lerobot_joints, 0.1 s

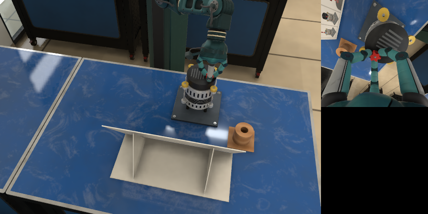R joints -98 42 68 -31 -85 -132, 56 558 209, 0 0 -100, -70 -72 0, 21, tips 0 -17 151, 17 10 151, -17 10 152. Torso joints 774. Base. Camera 614 1116 981, -33 -53 -78, -84 54 -1
{"j1.pos": -98.2, "j2.pos": 42.4, "j3.pos": 68.4, "j4.pos": -30.8, "j5.pos": -84.9, "j6.pos": -131.9, "grip.pos": 14, "thumb_x.pos": 0.0, "thumb_y.pos": -16.6, "thumb_z.pos": 151.1, "index_x.pos": 17.1, "index_y.pos": 9.9, "index_z.pos": 151.4, "middle_x.pos": -16.9, "middle_y.pos": 9.7, "middle_z.pos": 152.0, "t1.pos": 774.0, "forward.pos": 0.0, "left.pos": 0.0, "turn_left.pos": 0.0}

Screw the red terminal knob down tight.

{"j1.pos": -98.5, "j2.pos": 42.8, "j3.pos": 67.8, "j4.pos": -31.7, "j5.pos": -85.7, "j6.pos": -130.1, "grip.pos": 22, "thumb_x.pos": 0.0, "thumb_y.pos": 17.9, "thumb_z.pos": 126.6, "index_x.pos": -25.0, "index_y.pos": -13.2, "index_z.pos": 112.4, "middle_x.pos": 26.1, "middle_y.pos": -14.2, "middle_z.pos": 111.0, "t1.pos": 774.1, "forward.pos": 0.0, "left.pos": 0.0, "turn_left.pos": 0.0}
